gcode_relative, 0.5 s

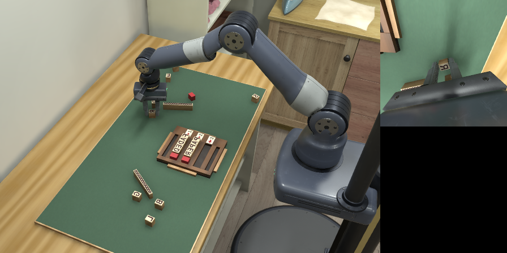R 648 -17 39, 0 0 -100, 95 30 0, 29. Base. Camera 151 1019 1079, 23 -68 -70, -94 -33 1

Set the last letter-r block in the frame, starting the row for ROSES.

G91 G1 X-0.3 Y0.0 Z9.9 A0.0 B0.0 C0.0 S9.7
